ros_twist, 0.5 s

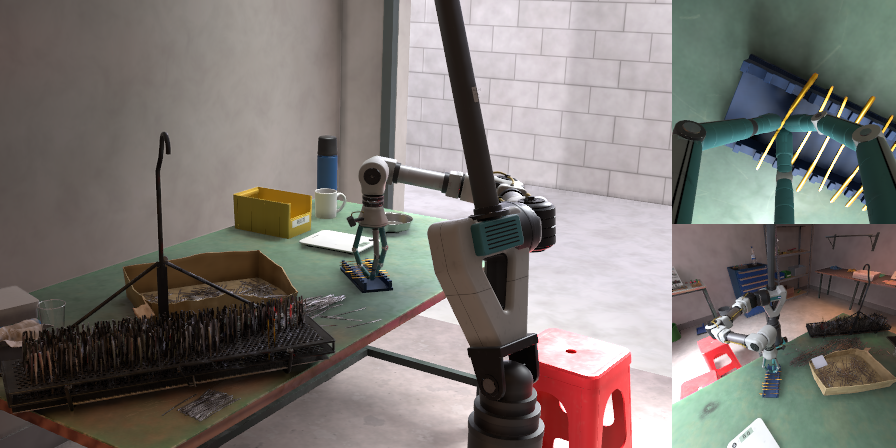R 650 -218 32, 0 0 -100, 87 -50 0, 3, tips 0 -9 200, 5 4 201, -6 4 200. Base. Camera -1056 1460 843, 71 -65 -27, -67 -74 1

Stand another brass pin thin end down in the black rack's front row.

twist: {linear: {x: -0.001, y: 0.000, z: 0.024}, angular: {x: 0.00, y: 0.00, z: 0.00}}
gripper: {position: 0.000}
thumb: {thumb_x: 0.000, thumb_y: 0.000, thumb_z: 0.000}
index: {index_x: 0.000, index_y: 0.000, index_z: 0.000}
middle: {middle_x: 0.001, middle_y: -0.001, middle_z: -0.002}
cmd_vel: {linear: {x: 0.000, y: 0.000}, angular: {z: 0.000}}
